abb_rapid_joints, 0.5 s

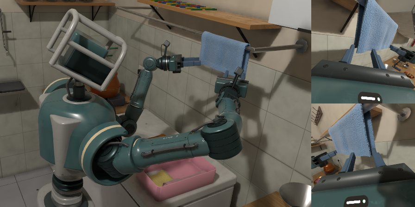R joints 129 48 -121 103 137 17 156, 602 -109 574, 75 63 18, 64 -77 2, 49. L joints 54 -3 5 104 45 -68 160, 601 111 568, 75 -63 17, -64 -76 0, 49. Torso joints 502. Base. Camera -292 -929 927, 51 77 -39, 85 -53 8
T_ROB_R: MoveAbsJ [128.9,47.9,-121.0,103.1,137.2,17.5,155.9], vmax, fine, tool0;
T_ROB_R: g_MoveTo 48.8;
T_ROB_L: MoveAbsJ [54.5,-3.4,5.2,103.7,44.8,-68.0,160.0], vmax, fine, tool0;
T_ROB_L: g_MoveTo 48.9;
Set_torso [502.4];
Set_base [0.0,0.0,0.0];

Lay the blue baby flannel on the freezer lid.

T_ROB_R: MoveAbsJ [128.7,46.3,-121.2,102.0,138.3,18.3,155.7], vmax, fine, tool0;
T_ROB_L: MoveAbsJ [54.7,-4.2,4.5,102.9,44.4,-67.4,159.8], vmax, fine, tool0;
Set_base [0.0,0.1,0.0];
